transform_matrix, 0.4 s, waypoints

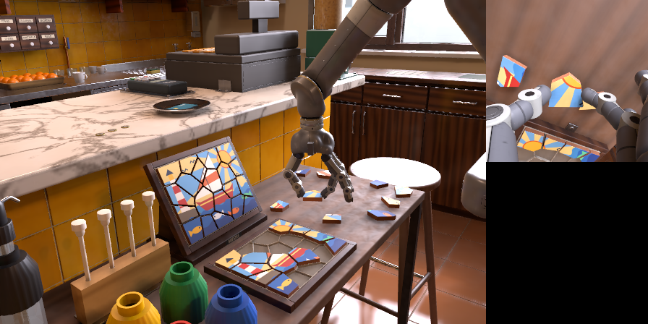R 528 124 67, -4 -2 -100, -89 -46 4, 40, tips 0 -34 176, 30 97 176, 0 30 178, -30 94 176. Base. Camera -15 1039 517, 62 -71 -33, -76 -65 -3
matrix: 0.461 -0.887 -0.039 0.528 -0.887 -0.460 -0.021 0.124 0.001 0.044 -0.999 0.067; gripper: 0.040; thumb: 0.000 -0.034 0.176; index: 0.030 0.097 0.176; middle: 0.000 0.030 0.178; ring: -0.030 0.094 0.176
base: 0.000 0.000 0.000

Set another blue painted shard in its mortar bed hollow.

matrix: 0.944 -0.329 -0.037 0.493 -0.331 -0.937 -0.111 0.250 0.002 0.117 -0.993 0.064; gripper: 0.026; thumb: 0.000 -0.029 0.174; index: 0.030 0.098 0.176; middle: 0.000 0.022 0.176
